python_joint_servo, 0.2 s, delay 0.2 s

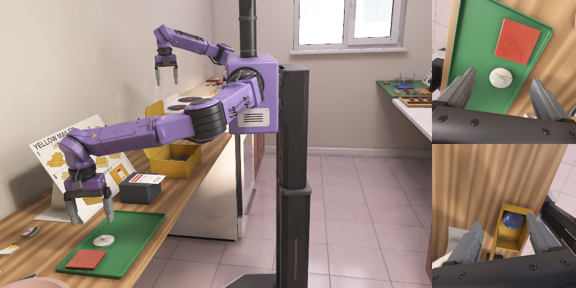R joints 126 76 78 116 -20 -137 -10, 409 -331 1192, 0 0 -100, -97 -23 0, 70. L joints 79 73 91 80 -60 -97 -53, 504 500 949, -3 -3 -100, 100 0 -3, 87. Torso joints 824. Base. Camera 110 1423 1439, 5 -95 -30, -100 -4 -5
right.servo_j([2.200, 1.323, 1.368, 2.018, -0.353, -2.388, -0.177])
right.gripper.move(0.070)
left.servo_j([1.372, 1.279, 1.590, 1.397, -1.049, -1.702, -0.933])
left.gripper.move(0.087)
torso.move(0.824)
base.move(0.000, 0.000, 0.000)

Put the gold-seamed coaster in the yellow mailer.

right.servo_j([2.198, 1.325, 1.368, 2.019, -0.355, -2.386, -0.178])
left.servo_j([1.319, 1.238, 1.638, 1.217, -1.085, -1.657, -1.203])
left.gripper.move(0.090)
